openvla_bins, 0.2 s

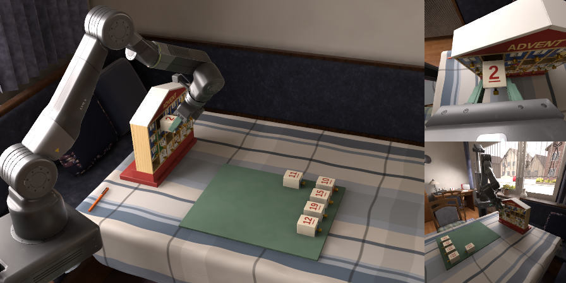R -119 -57 1873, -49 59 63, 40 -49 77, 45. Base. Camera 1134, -5 -85 -52

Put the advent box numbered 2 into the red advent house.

120 127 131 129 127 126 95 128 128 128
